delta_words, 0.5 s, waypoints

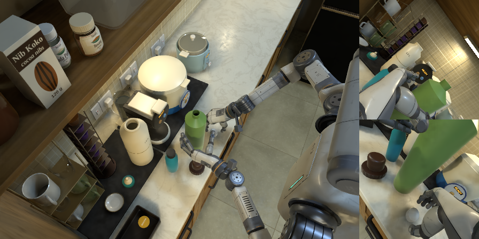R 139 1043 617, 1 100 0, -99 1 16, 55, tips 15 12 125, 21 82 125, 4 82 125, -13 83 121, -27 85 109. L 52 892 505, -11 -1 99, 99 1 11, 96, tips 15 13 123, 21 -106 124, 4 -106 125, -13 -107 122, -28 -104 102. Camera 1087, -2 84 54, 100 2 0

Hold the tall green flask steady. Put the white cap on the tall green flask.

R left 3 down 28 away 2 tipaway 0 open 1t500500500i500500500m500499500r500500500l500500500 L left 4 down 1 away 45 tipaway 0t500500500i500501500m500500500r500500500l500500500
